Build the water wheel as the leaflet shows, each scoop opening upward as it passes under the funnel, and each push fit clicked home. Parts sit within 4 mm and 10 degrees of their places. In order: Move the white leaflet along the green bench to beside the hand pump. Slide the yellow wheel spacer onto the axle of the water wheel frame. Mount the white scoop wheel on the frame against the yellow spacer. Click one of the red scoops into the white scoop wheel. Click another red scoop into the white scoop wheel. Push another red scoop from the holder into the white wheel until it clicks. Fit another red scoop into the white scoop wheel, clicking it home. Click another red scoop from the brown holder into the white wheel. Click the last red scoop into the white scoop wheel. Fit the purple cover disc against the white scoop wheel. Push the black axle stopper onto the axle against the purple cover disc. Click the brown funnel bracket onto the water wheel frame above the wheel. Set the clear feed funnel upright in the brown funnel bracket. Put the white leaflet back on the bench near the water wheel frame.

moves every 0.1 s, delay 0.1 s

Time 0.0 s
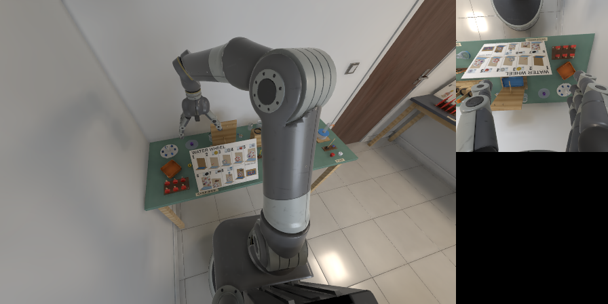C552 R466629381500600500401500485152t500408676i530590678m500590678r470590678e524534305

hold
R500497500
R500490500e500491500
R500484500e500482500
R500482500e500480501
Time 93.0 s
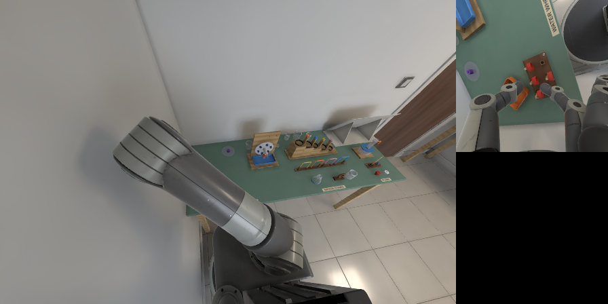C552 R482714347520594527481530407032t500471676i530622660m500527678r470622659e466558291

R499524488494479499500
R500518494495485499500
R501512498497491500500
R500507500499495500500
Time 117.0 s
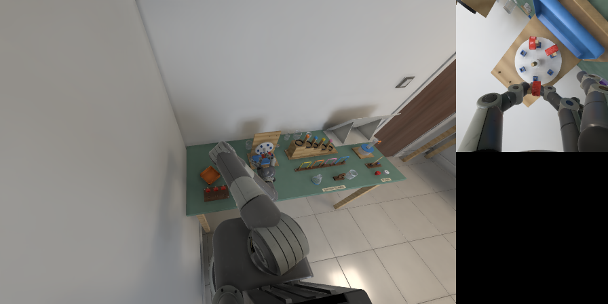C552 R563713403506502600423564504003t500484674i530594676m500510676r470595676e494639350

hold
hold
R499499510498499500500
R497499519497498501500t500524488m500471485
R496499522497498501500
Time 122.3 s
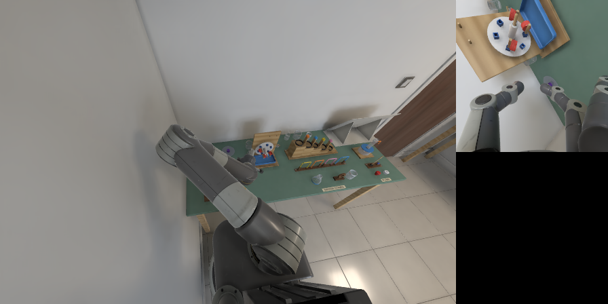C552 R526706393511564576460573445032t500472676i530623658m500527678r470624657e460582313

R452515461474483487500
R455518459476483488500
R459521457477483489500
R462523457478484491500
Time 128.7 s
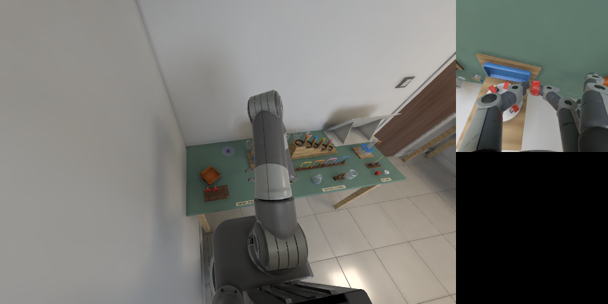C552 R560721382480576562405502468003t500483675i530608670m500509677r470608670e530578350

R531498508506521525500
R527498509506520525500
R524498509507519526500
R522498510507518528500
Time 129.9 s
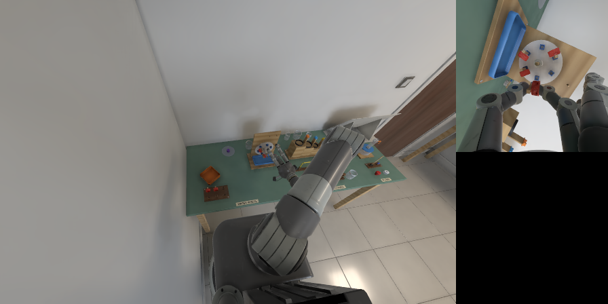C552 R583718403474524593461409512003t500483675i530608670m500509677r470608670e598602334

R497501508501500504500
R499501504
R500500502
hold
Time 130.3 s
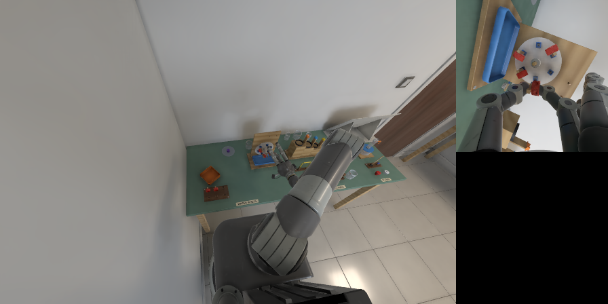C552 R582718406473521594466407511003t500483675i530608670m500509677r470608670e599605334

hold
hold
hold
R497500509500501501500
R496499519499501502500
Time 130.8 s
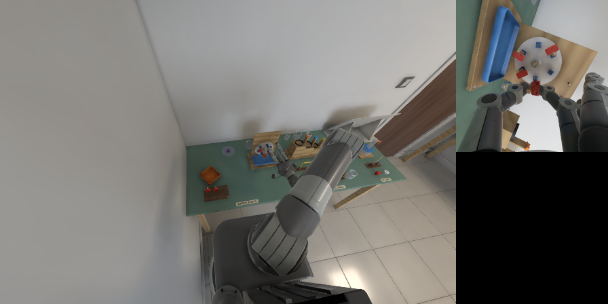C552 R582718407473521594466407511003t500483675i530608670m500509677r470608670e599604334

R495499521499501502500
R496499518
R497500514
R498500511
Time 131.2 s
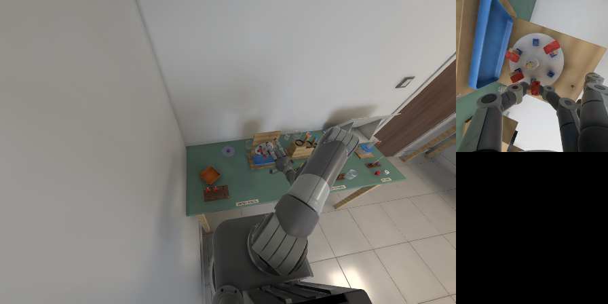C552 R581717415474521594468406512003t500483675i530608670m500509677r470608670e596605337

R498500510
R498499510
R498500509
R499500507e494500505
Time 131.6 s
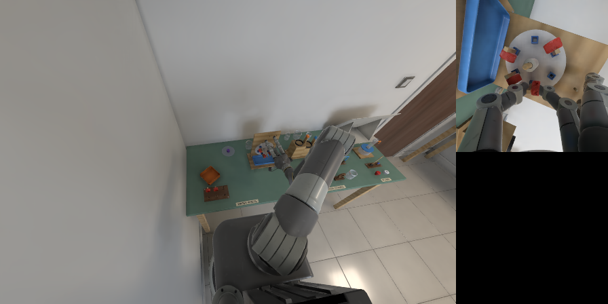C552 R580717420474521594468406512003t500483674i530608670m500509676r470608670e594605339

R498500508t500524488m500467481
R498500508
R498500508
R498500506
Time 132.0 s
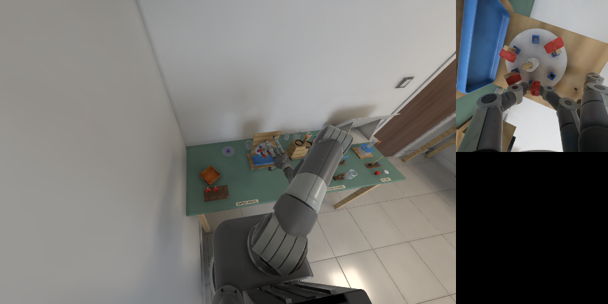C552 R580718421474521594468406513003t500483674i530608670m500509676r470608670e593606340

R499500502500500500500
R499500498
R500500497
R500500497
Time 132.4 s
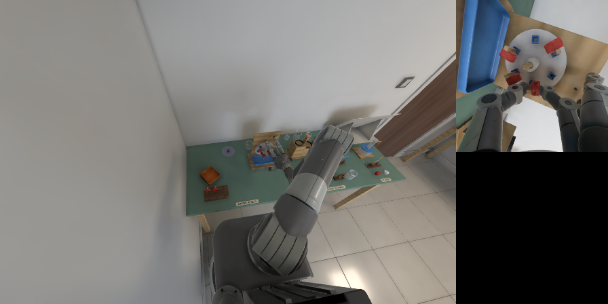C552 R580718419474521594468406512003t500483674i530608670m500509676r470608670e593605339

R500500497
R501500498
hold
hold
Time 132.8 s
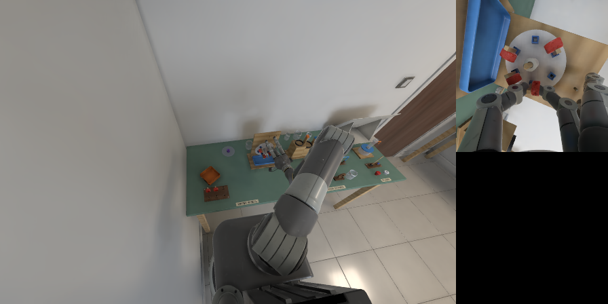C552 R580718419474521594468406512003t500483674i530608670m500509676r470608670e594605339

hold
R500500502
R499500504t500519491m500475487
Rt500506498m500491497
R499500501t500499500m500501500
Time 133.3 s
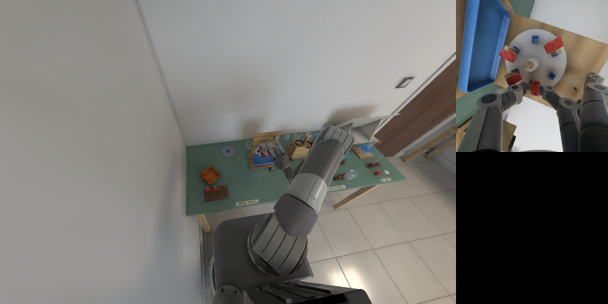C552 R580718420474521594468406512003t500483674i530608670m500510677r470608670e593605339

Rt500498500m500501500
Rt500497500m500503500
Rt500496500m500504500
Rt500491500i500508494m500513501r500508494
Ri500511492m500516502r500507495
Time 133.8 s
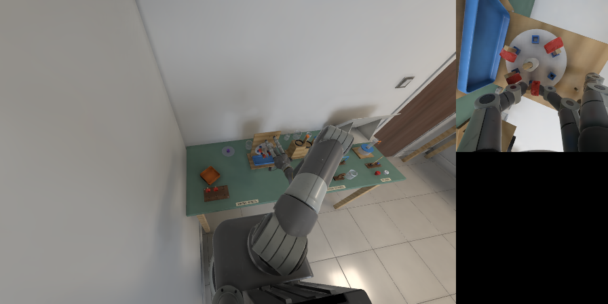C552 R580718420474521594468406513011t500478675i530608670m500512676r470608670e593605339

Rt500495501i500508494m500516502r500512490
Rt500497501m500514502
Rt500492501i500505496m500517502r500509493
R502499496t500496501m500504501r500508493
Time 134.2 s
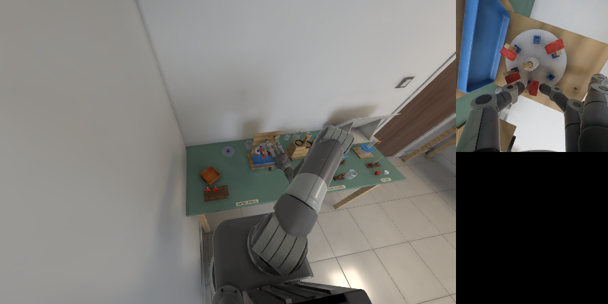C552 R580718420474521594468406512033t500472676i530615665m500529678r470615665e593605339

R507498490t500498500i500505496m500498500r500508493
R512497482i500505495r500505496
R516497477t500502500i500505495m500496500r500506495
R517496475500500499500t500504499i500504496m500495499r500504496
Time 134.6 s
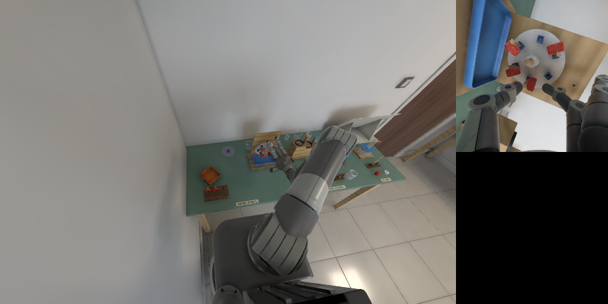C552 R583717414474522594468406513037t500469676i530620661m500530678r470621660e597604336

R515496475499499496500t500512497i500502498m500483495r500499500
R509497478496497488500t500504499i500505496m500493498r500501499
R500499482494494480500t500498501i500503497m500503501
R489499486493491474500i500505496m500508503r500503497
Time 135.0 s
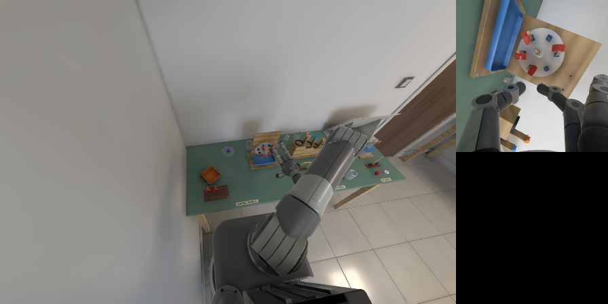C552 R588716404474529592456411515020t500476674i530620661m500519675r470619662e595596335

R480501488492489470500i500505496r500505496
R473501490491487470500e442471525
R467501491491485471500r500503497
R463501492491483471500r500504496
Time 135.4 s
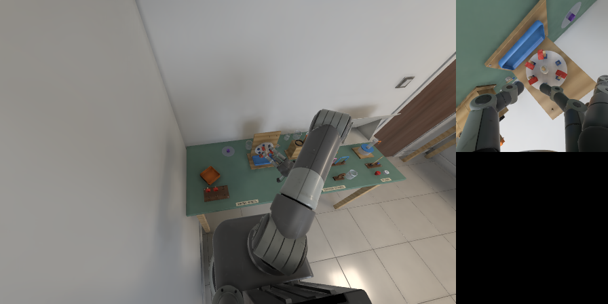C552 R580716398475550583421440512031t500472676i530624658m500526678r470622660e572584345

R460501491492482472500r500504496
R458500490492482474500r500503497
R457500489492481475500r500503497e433480501
R455500488493480476500e434482496
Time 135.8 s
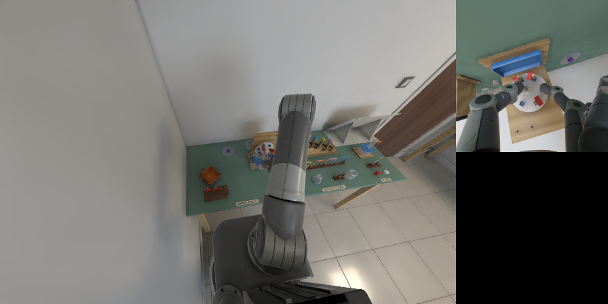C552 R563717393478568570403477492031t500472676i530625657m500526678r470620661e544575348

R454500486494480477500r500503497e436483492
R454499486494480479500r500503497e445482486
R455499485494480480500r500503497e446483482
R455499484494480481500r500503497e441487479
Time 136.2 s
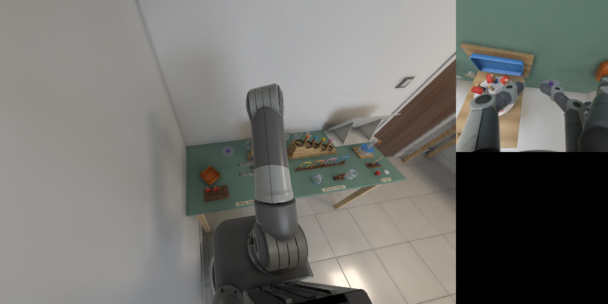C552 R544717387483580558408508463031t500472676i530625657m500526678r470618663e519567343

R454499483494479482500
R452499482494479482500
R452500480494479482500
R452500479494479483500r500506495
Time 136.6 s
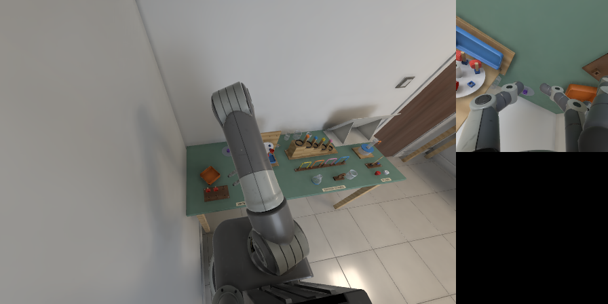C552 R526717380489587548426525438031t500472676i530625657m500526678r470616665e500565334

R450500477494477483500
R448501475494476482500
R445503472493475482500r500505496
R444506471492474482500r500505496
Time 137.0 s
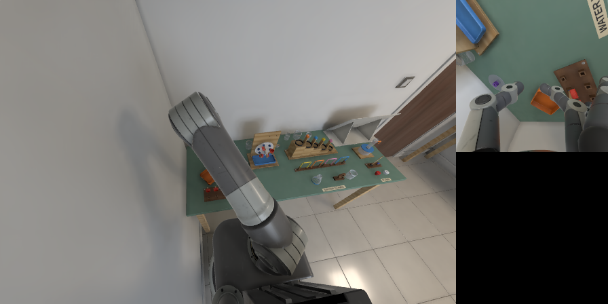C552 R505717370498593537460533415031t500472676i530625657m500526678r470618663e478562316

R450509473492475484500r500505496
R458514477492477486500r500504496
R470517484493481489500
R483516492494487493500
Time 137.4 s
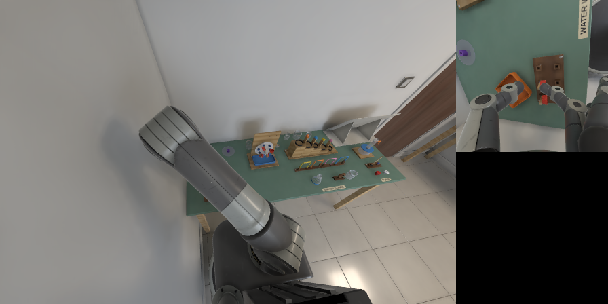C552 R482722357510596527507526404031t500472676i530625657m500526678r470623658e469563306

R493513497496492496500
R498508499498496498500
R499504499
hold
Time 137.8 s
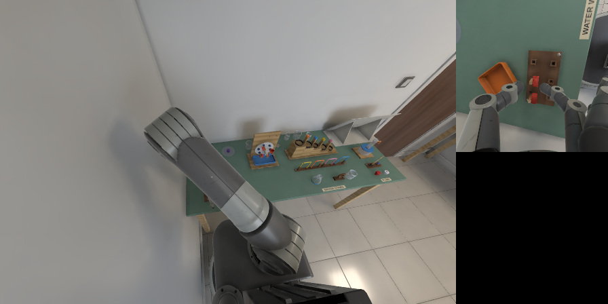C552 R479727355514596524519521404031t500472676i530625657m500526678r470624657e469566309

R501501500500500500500
hold
R500500500
hold
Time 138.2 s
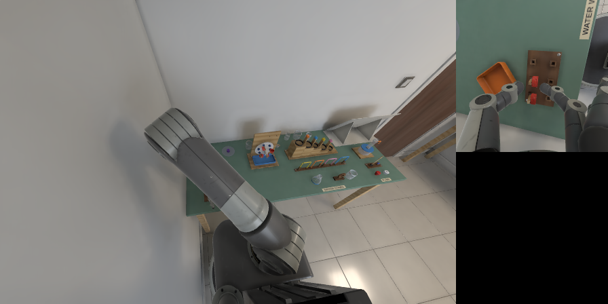C552 R479727355514596524519521404031t500472676i530625657m500526678r470624657e469566309

hold
R499510501
R497519502501500500500
R497523502
R499521502
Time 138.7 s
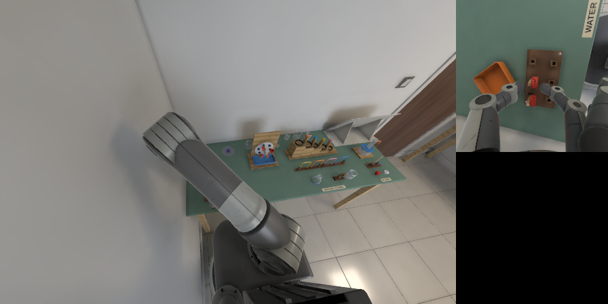C552 R478731356514596524519521404031t500472676i530625657m500526678r470625657e465571309

R500515502
R500510501
R500506500
R500503500t500504500m500496500
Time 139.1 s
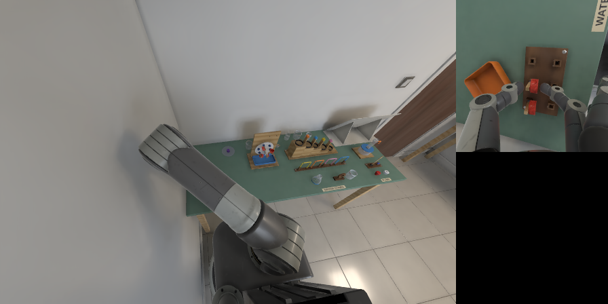C552 R478739356514596524519522404031t500472676i530625657m500526678r470625657e459579309

Rt500505500m500495500
R500500501t500505500m500495500
Rt500505500m500495500
R500499501t500505500m500495500
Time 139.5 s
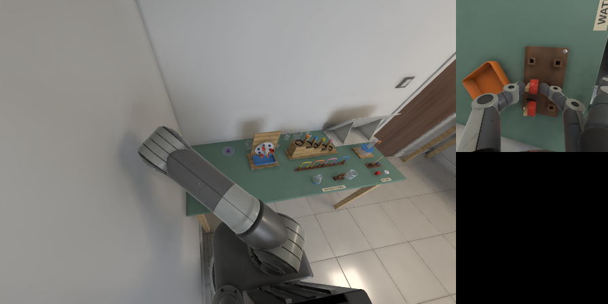C552 R478740357514596524519522404022t500476676i530625657m500521678r470625657e459580309

R500499502t500505500m500495500
R500499502t500505500m500495500
R500500502t500502500m500495500
R500500501t500505498i500499501m500493497r500499501
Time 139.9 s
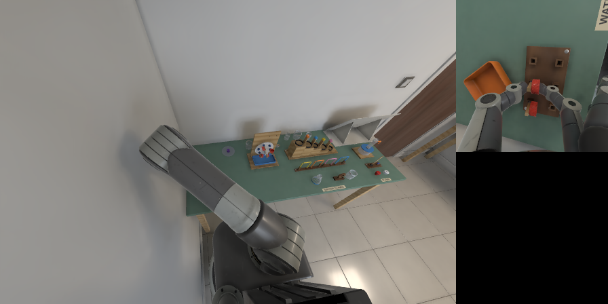C552 R478739357514596524519522404013t500480676i530625657m500517678r470625657e460579310

Rt500514494i500495504m500479490r500495505
Rt500523489i500493506m500469482r500493506
Rt500524488i500493506m500468482r500493506
Rt500524488i500492506m500468482r500492506
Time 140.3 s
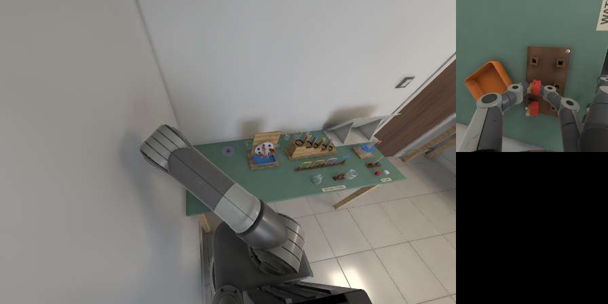C552 R478739358513596525519522404003t500484675i530620661m500511676r470619662e460579310

Ri500492506r500492506
Ri500492506r500492506
Ri500492505r500492505
Ri500492505r500492505
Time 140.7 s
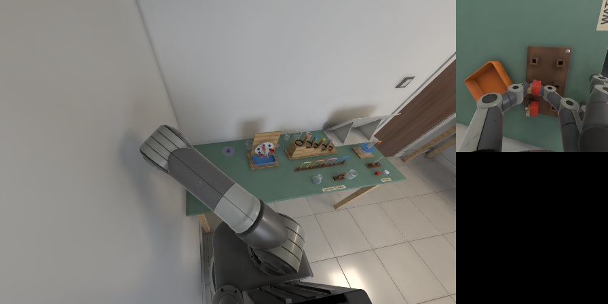C552 R478739358514596525519522404003t500484674i530612667m500511676r470612668e460579310

R500498499
R500493499i500494503r500494503
R500486498
R501480499i500495502r500496502
